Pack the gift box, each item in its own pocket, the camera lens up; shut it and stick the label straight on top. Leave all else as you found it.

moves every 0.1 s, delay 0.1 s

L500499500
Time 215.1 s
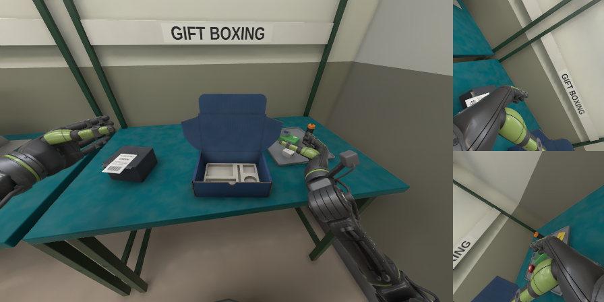C537 R557564355454491588588507547096t515488623i521606624m504606625r487607622l472604602e601617264 L430539330575491565563481425096t515512623i521394624m504394625r487393622l472396602e382599241 E490537

R500498500 L500498500
R500494500e500494500 L500494500e500495500
R500488500e500488499 L500489500e500489499
R500483500e500483499 L500483500e500484499
R501480500e500481500 L500479500e500480500
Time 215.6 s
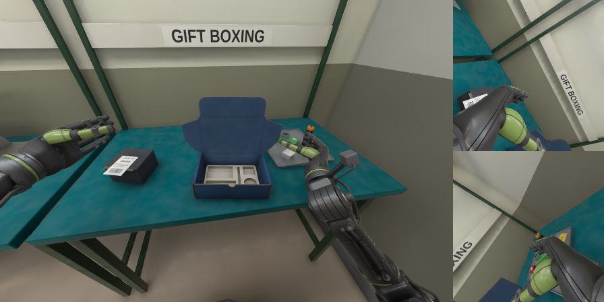C537 R557564355454491588588507547096t515488623i521606624m504606625r487607622l472604602e601618265 L430539330575491565563481425096t515512623i521394624m504394625r487393622l472396602e382600241 E490537

R501475500e500478503 L500475500e499477503
R500474500e500478504 L500474500e499476503
R500476500e500478503 L501476500e499477502
R500478500e500480501 L501479500e499479500
R500480500e500481499 L500480500e500481499
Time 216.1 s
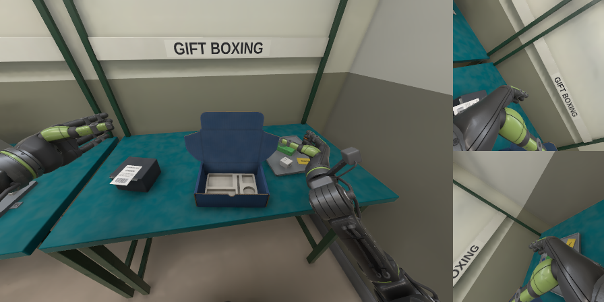C537 R557562355454491588588507547096t515488623i521606624m504606625r487607622l472604602e601616266 L430537330575491565563481425096t515512623i521394624m504394625r487393622l472396602e382597242 E490537

R500480500e500480499 L500480500e500481499
R500479500e500480500 L500479499e500480500
R500480499e500480499 L501479499e500480500
R500480499e500480499 L501479500e500480500
R500478500e500479500 L500478500e500479500
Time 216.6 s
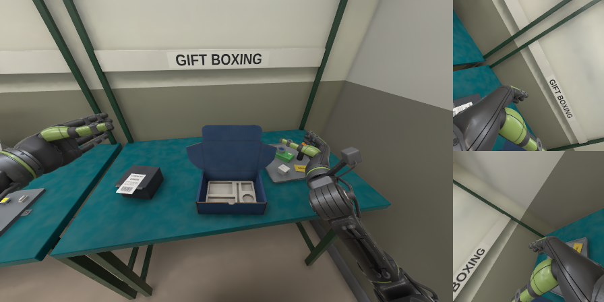C537 R557563354454491588588507547096t515488623i521606624m504606625r487607622l472604602e601618266 L430537330575491565563481425096t515512623i521394624m504394625r487393622l472396602e382598242 E490537

R500477500e500479500 L500478500e500479500
R501479500e500479499 L500479499e500480499
R501480499e500480499 L501480499e500480499
R500480499e500480499 L501480499e500481500
R500480499e500480499 L500480500e500480500
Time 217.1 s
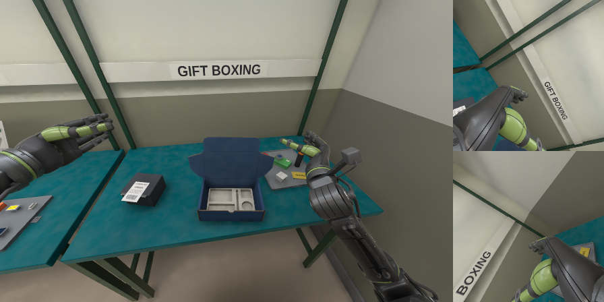C537 R557563354454491588588507547096t515488623i521606624m504606625r487607622l472604602e601617266 L430537330575491565563481425096t515512623i521394624m504394625r487393622l472396602e382597242 E490537

R500479500e500480500 L500479500e500480500
R500479500e500480500 L500479499e500480500
R500480499e500480499 L500479499e500480500
R501483499e500481496 L500482499e501482498
R501487499e500484494 L501488499e502487496
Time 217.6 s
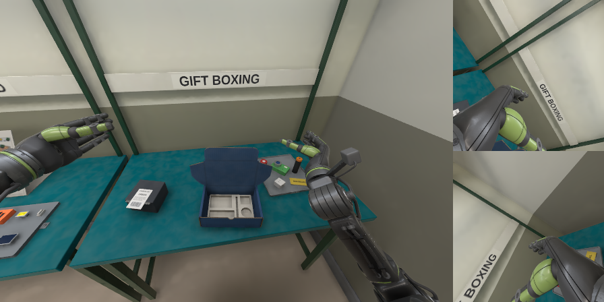C537 R557563354454491588588507547096t515488623i521606624m504606625r487607622l472604602e601617265 L430538330575491565563481425096t515512623i521394624m504394625r487393622l472396602e382598241 E490537

R501493499e500491496 L501494499
hold
R500499499
hold
hold
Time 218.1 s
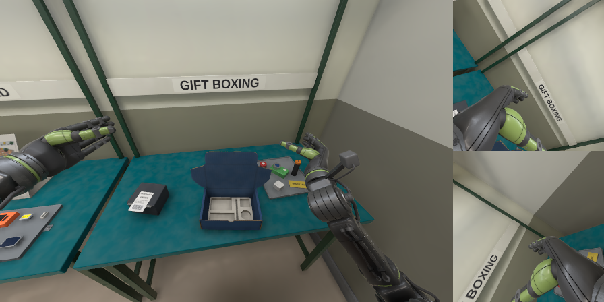C537 R557565355454491588588507547096t515488623i521606624m504606625r487607622l472604602e601617264 L430539330575491565563481425096t515512623i521394624m504394625r487393622l472396602e383599240 E490537

L500498499
B503496499
B511485498
B520472497
B526463496
B528460495
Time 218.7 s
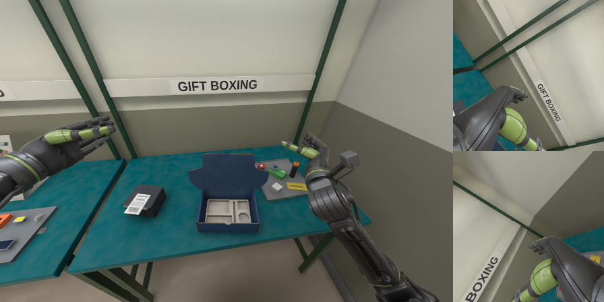C536 R558564355454491588588507547096t515488623i521606624m504606625r487607622l472604602e605617267 L431539330575491565563481425096t515512623i521394624m504394625r487393622l472396602e387599245 E490537

B525464495
B518475497
B508489499
hold
hold
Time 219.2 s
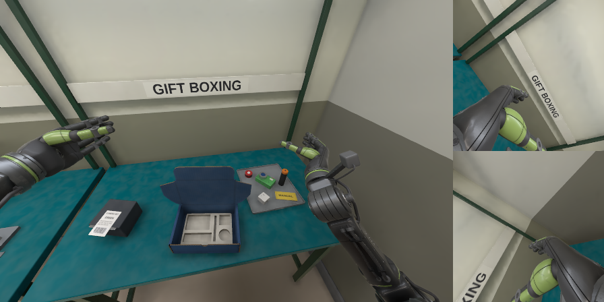C537 R556565353454491588588508547096t515488623i521606624m504606625r487607622l472604602e598617262 L429539329575492565563481425096t515512623i521394624m504394625r487393622l472396602e380599237 E490537

hold
hold
hold
hold
hold
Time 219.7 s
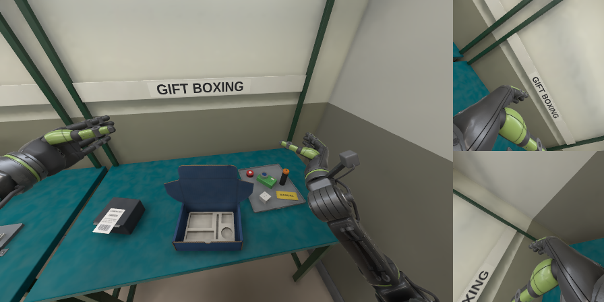C537 R557565355454491588588507547096t515488623i521606624m504606625r487607622l472604602e601617264 L430539330575491565563481425096t515512623i521394624m504394625r487393622l472396602e382599240 E490537

hold
E499501
E490515
E476539
E462561
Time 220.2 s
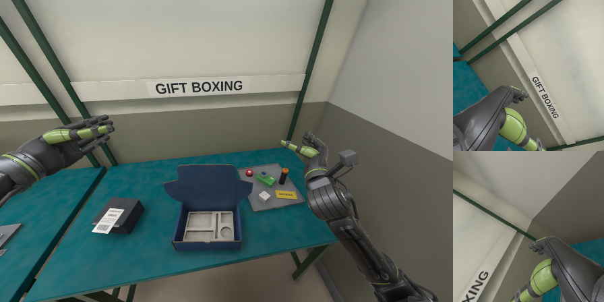C538 R556564355453491588588507548096t515488623i521606624m504606625r487607622l472604602e601617265 L429539329575491566564481425096t515512623i521394624m504394625r487393622l472396602e383598240 E490537

E460565
E471547
hold
hold
hold
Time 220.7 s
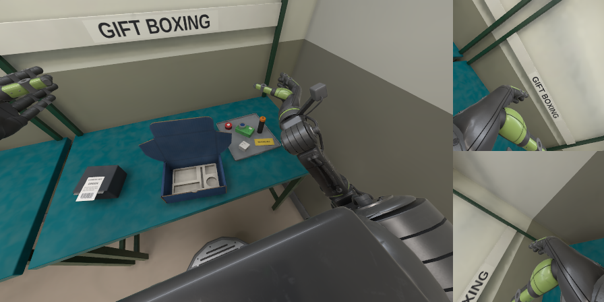C553 R535559366439491579579507561096t515488623i521606624m504606625r487607622l472604602e593612284 L414534320563491577575481437096t515512623i521394624m504394625r487393622l472396602e382593223 E480553

hold
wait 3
Li499500500m500505500r500501500
Li497500500m500529496r500518501l500505503
Li496500500m501554477r501547490l503533506
Li495500500m502553460r502563461l507560489
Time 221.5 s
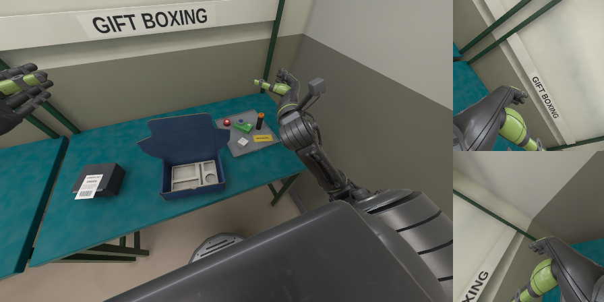C554 R534559366439491579578507562096t515488623i521606624m504606625r487607622l472604602e593611285 L413533319562491578576481437088t515512623i518394624m504424620r488414622l472405607e382593223 E480553

Lm502532455r502545449l507558460
Lr501519457l502531454
Lm500501489l501506469
Lm500501496r501500493l501499491
Ll501500498
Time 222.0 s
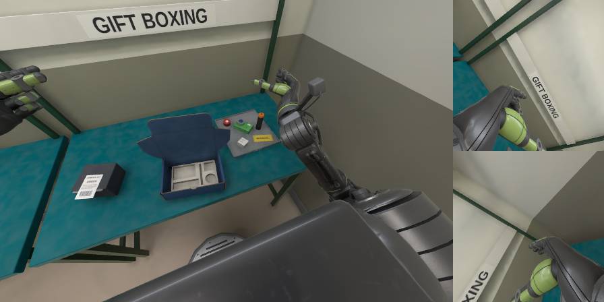C554 R534559366439491579578507562096t515488623i521606624m504606625r487607622l472604602e593611285 L413533319562491578576481437072t515512623i515395624m506456576r489460568l478461563e382593223 E480553

Ll501500498
Lr500500499
Ri498500500m500487500r500495501
Ri496500500m500461491r500472499l501485506
Ri495500500m501443468r501440477l505454502
Rm502453454r502441452l507437478
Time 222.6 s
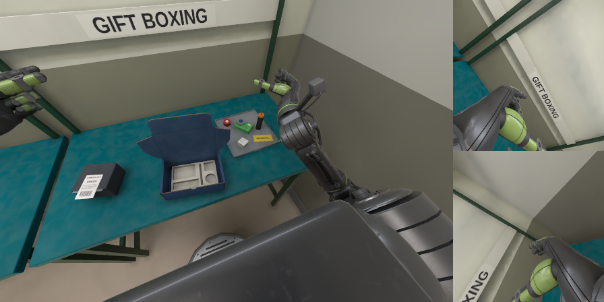C554 R534559366439491579578507562095t515488623i519606624m504590624r487598623l472601604e593611285 L413533319562491578576481437071t515512623i515395624m506457574r490460566l479461560e382593223 E480553

Ri498500500m502477459r505466447l506452454
Rr503492467l504481457
Rr500499492l500499478
Rr500500498l501500496
Rr499500498l501500497
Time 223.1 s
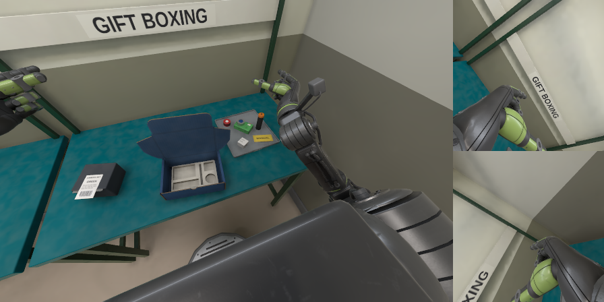C554 R534559366439491579578507562072t515488623i516605624m506544574r491540569l478539562e593611285 L413533319562491578576481437071t515512623i515395624m506457574r490460566l479461560e382593223 E480553

hold
Rl500500498
Rl500500499 L501499499
L503499499500502499500
L507498498501504497500
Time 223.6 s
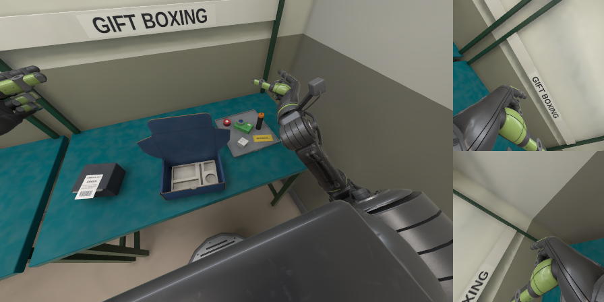C554 R534559366439491579578507562072t515488623i516605624m506544574r490540566l479539560e593611285 L413533319563491578575481437071t515512623i515395624m506457574r490460566l479461560e382593223 E480553

L510498497501505496500
L514497496501507494500e500500497
L516496494502510492500e500500495
L518495492502512490500e501502496
L520493491502513488500e501503497
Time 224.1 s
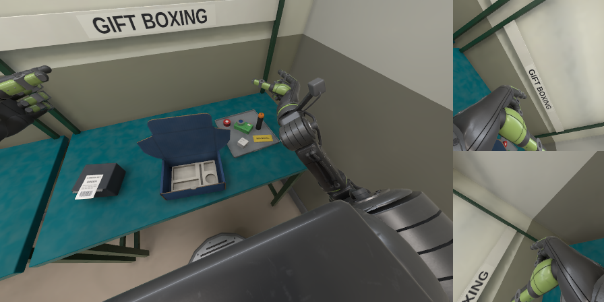C554 R534559366439491579578507562072t515488623i516605624m506544574r490540566l479539559e593611285 L420532317571482568563475427071t515512623i515395624m506457574r490460566l479461560e383594221 E480553

L521491489503514486500e502502496
L521489487503516484500e502503495
L519486485503517482500e502503495
L517484483502517479500e502503495
L513482481502517477500e503504494
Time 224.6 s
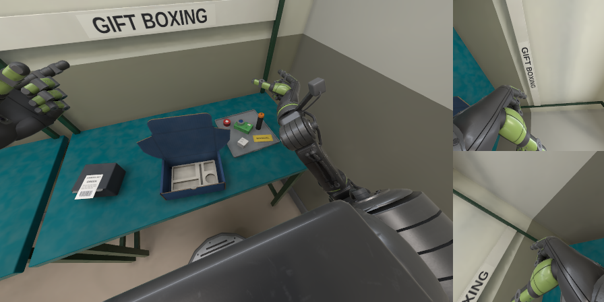C554 R534559366439491578578507562072t515488623i516605624m506544574r490540566l479539559e593611285 L431525310578456545530465412071t515512623i515395624m506457574r490460566l479461560e384596219 E480553

L509479480502518474500e503504494
L503478481502518472500e503504494
L496477482501517469500e503505494
L488478484499516467500e504506494
L481480486498515465500e504506493
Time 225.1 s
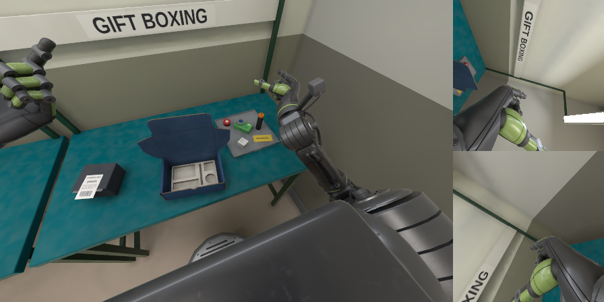C554 R534559366439491579578507562072t515488623i516605624m506544574r490540566l479539559e593611285 L432513299554418520481464409071t515512623i515395624m506457574r490460566l479461560e385597215 E480553

L474484490497514463500e505506493
L468489496495513462500e505506493
L462496501493512460500e505506493
L460505506491511460500e505506492
L459514511488510460500e505505492
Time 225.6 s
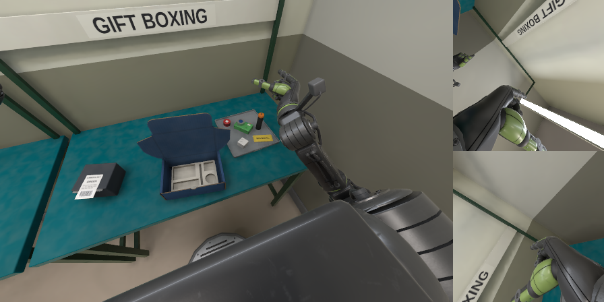C554 R534558366439491578578507562072t515488623i516605624m506544574r490540566l479539559e593611285 L412507297492403523441486421071t515512623i515395624m506457574r490460566l479461560e387600211 E480553

L460522514486509459500
L464533517484508460500e504504491
L469542518483508461500e505505492
L476549518481507462500e505504492
L483555516479506464500e504502491
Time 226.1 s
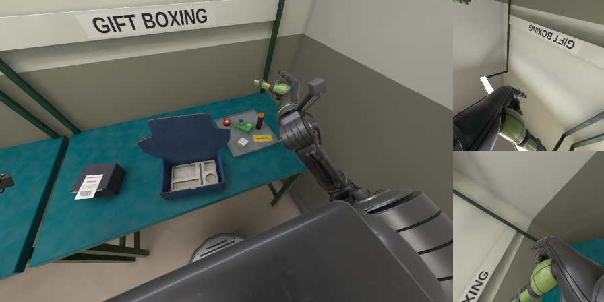C554 R534558366439491578578507562072t515488623i516605624m506544574r490540566l479539559e593611285 L390526306436442551430517431071t515512623i515395624m506457574r490460566l479461560e390602206 E480553

L491559513477507466500e503502491
L499562509476507467500e503502492
L505561504476506469500e502500492
L508557499477506472500e501499492
L509553496478506474500e500498492
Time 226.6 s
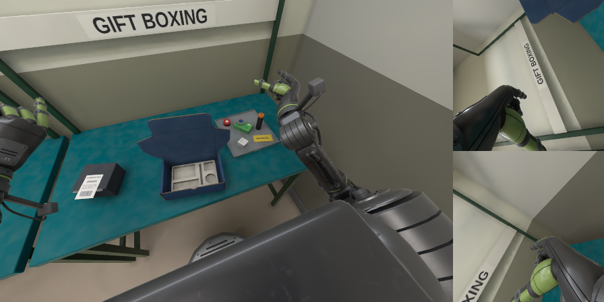C554 R534559366439491578578507562072t515488623i516605624m506544574r490540566l479539559e593611285 L387558312428507569435529429071t515512623i515395624m506457574r490460566l479461560e392603203 E480553

L510548492479505475500e499497493
L510541489480504478500e498496493
L511537488481504479500e498495494
L511531487483504481500e498495494
L511525486485503483500e498496494
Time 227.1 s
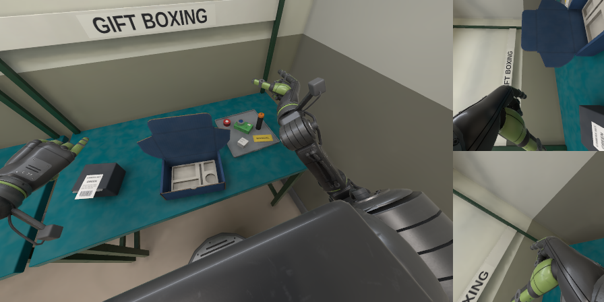C554 R534559366439491578578507562072t515488623i516605624m506544574r490540566l479539559e593611285 L394588307453565560442528423071t515512623i515395624m506457574r490460566l479461560e392601198 E480553

L511521485487503485500e498497495
L510516486488503486500e498497496
L510513487490503488500e499497496
L509509489491503490500e499497497
L507507490493502492500e499498498
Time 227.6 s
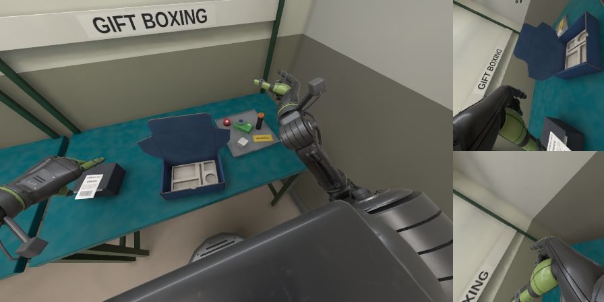C554 R534558366439491578578507562072t515488623i516605624m506544574r490540566l479539559e593611285 L400599299476586545445526421071t515512623i515395624m506457574r490460566l479461560e391600195 E480553

L505504493495501494500
L504503495496501496500
L503501497
hold
hold
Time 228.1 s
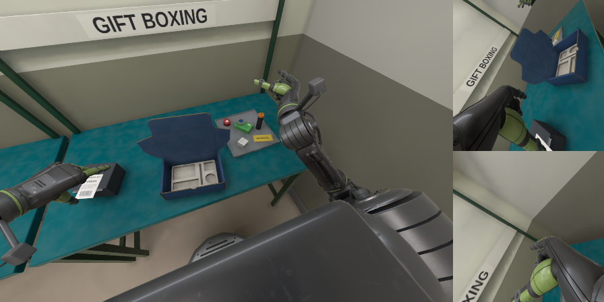C554 R534558366439491578578507562072t515488623i516605624m506544574r490540566l479539559e593611285 L403601296484591539445524420071t515512623i515395624m506457574r490460566l479461560e391599195 E480553

hold
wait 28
R501502501500499496500t500508502i500493502 L501498499t500492502i500514502
R502505502500498492500t500512501i500489501 Lt500488502i500517502
R502509504500497487500t500511501i500488501 Lt500489501i500515501
R502511505500496483500t500511500i500488500 L501499500499500499500t500489500i500511500
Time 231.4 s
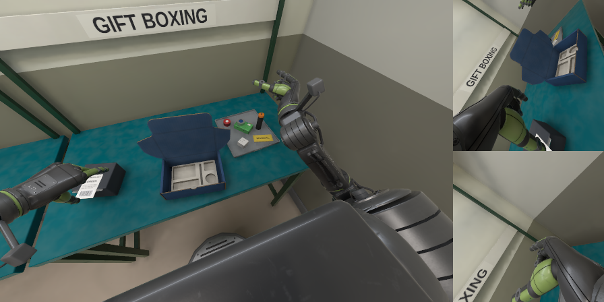C554 R534560367437495578578502563062t515494625i516599626m506544574r490540566l479539559e595610284 L403601296484591539445524420059t515506625i515406626m506457574r490460566l479461560e391599195 E480553

R503512505501496482500t500511500i500488500e527478496 Lt500491500i500511500
R502512505501496482500t500512500i500488500e526476497 L500499500500500500500t500490500i500511500
R502512505500496481500t500511500i500494500 Lt500490500i500511500
R502512505500496481500t500503500i500495500 Lt500491500i500512500
R501512505500496482500t500503500 Lt500491500i500506500
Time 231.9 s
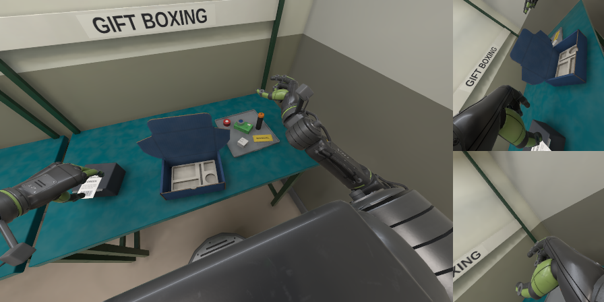C554 R534567369433516573569477568036t515511625i516581625m506544574r490540566l479539559e608599283 L403601296484591538445524420035t515490625i515424626m506457574r490460566l479461560e390599195 E480553

R501511505500496482500t500502500 Lt500491500i500506500
R501511505500496482500t500503500e515475504 Lt500490500i500504500
R501512505500496482500i500496500r500500499e514474505 Lt500500499i500503499
R501512505501496482500t500509499i500489499m500500497r500501498l500501498e511476505 Lt500491498i501512497m500499499r500500499l500499498
R501512505501496482500t500503500i500497500m500499500r500501500l500501500 Lt500495500i500501500m500499500r499500500l500500499
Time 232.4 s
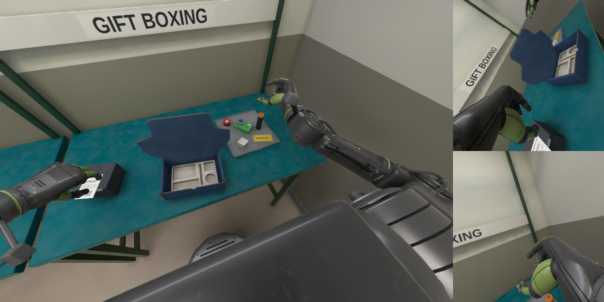C554 R535575372438538568552455573031t515515625i516578625m506544574r490540566l479539559e616586284 L403601296484591538445524420018t515478625i515433626m506457574r490460566l479461560e390599195 E480553

R500512505500496481500t500499500i500503500r500500501l500500501 Lt501490498i501507498r500500499l500500499
R500511505500496481500i499506500m500500502 Lt501482495i502515495m500500497r500500497l500500498
R500511505500496482500 Lt499501501i499496501m500500501r500500501l500500501
R500512505500496482500 Lt499505502l500500501
R500512504500496482500 Lm500500502r500500502
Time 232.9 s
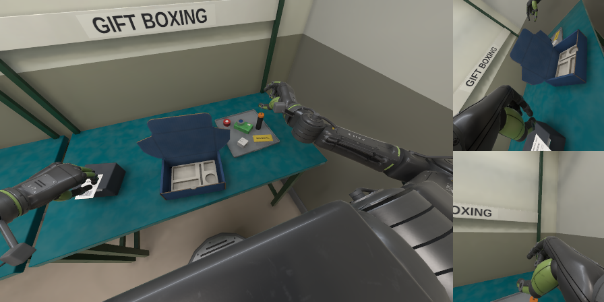C554 R535583375450558564527440575029t515516625i515577625m506544575r490540566l478539560e619576288 L403601296484591538445524420000t516463622i517447622m506456572r490460564l479461558e390599195 E480553

R500512504500496482500
R500512505500495482500
R499513505500495481500 Lt500501500
R499513504501496482500
R499513504501496482500
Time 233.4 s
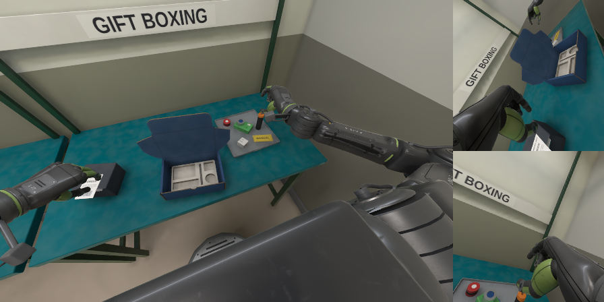C554 R536591378467572561499435576029t515516625i515577625m506544575r490540566l478539560e619572291 L403601296484591538445524420012t515472624i515434626m506456574r490460566l479461560e390599195 E480553

R500512505500496482500
R499512505500496482500
R499513504500496482500
R499513504500496481500
R500513504501496481500
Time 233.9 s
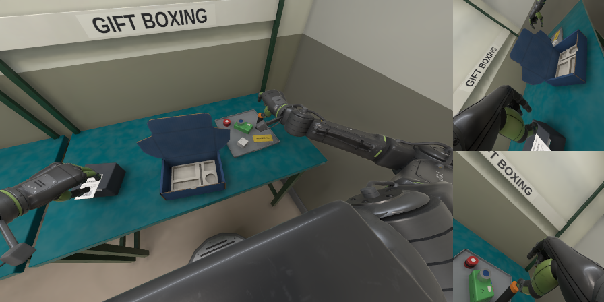C554 R536599380489579560471439574029t515516625i515577625m506544575r490540566l478539560e616574295 L403601296484591538445524420013t515473624i515434626m506456574r490460566l479461560e390599195 E480553

R500514504501496482500
R499514504500496482500
R499513504500496482500
R499513504500495482500
R500514504500496481500
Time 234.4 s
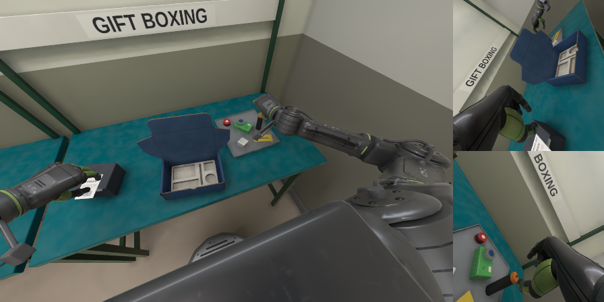C554 R537607383512578561446453570029t515516625i515577625m506544575r490540566l478539560e612578299 L403601296484591538445524420013t515473624i515434626m506456574r490460566l479461560e390599195 E480553

R500514504501496481500e491503510
R499514504501496482500
R499514504500496482500
R500514504500496482500
R500514504500495482500
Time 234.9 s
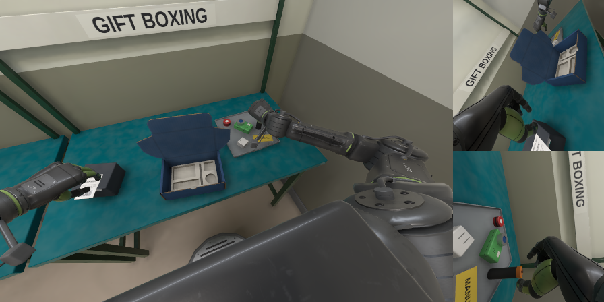C554 R537614386534569564428475565029t515516625i515577625m506544575r490540566l478539560e606580304 L403601296484591538445524420013t515473624i515434626m506456574r490460566l479461560e390599195 E480553

R500515503500495482500
R500515504501496482500
R500514504501496482500
R500511502500497486500
R500507501500498490500
